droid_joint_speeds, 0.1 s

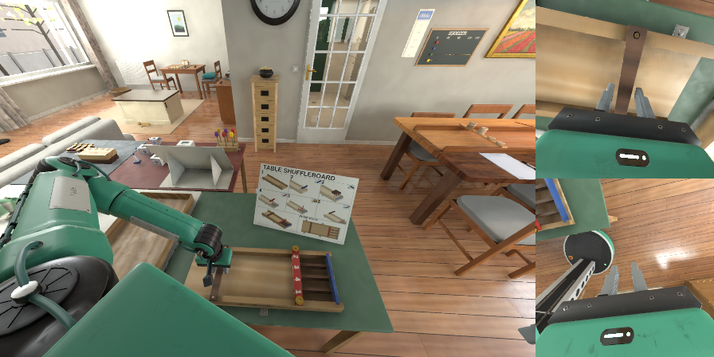R joints 62 79 -50 135 95 -102 31, 384 -357 340, 0 1 -100, 40 -92 0, 24. L joints 77 71 -125 134 -130 61 -83, 309 321 55, 0 0 -100, -39 92 0, 38. Torso joints 739. Base. Head 26 40. Camera 130 37 739, 69 33 -65, 43 -90 0

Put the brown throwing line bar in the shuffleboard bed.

[0.00, 0.00, 0.00, 0.00, 0.00, 0.00, 0.00, 0.78, 0.14, 0.12, 0.07, 0.12, 0.19, 0.13, -0.12, 0.36, 0.000, 0.000, 0.000, 0.00, 0.00, 0.00]
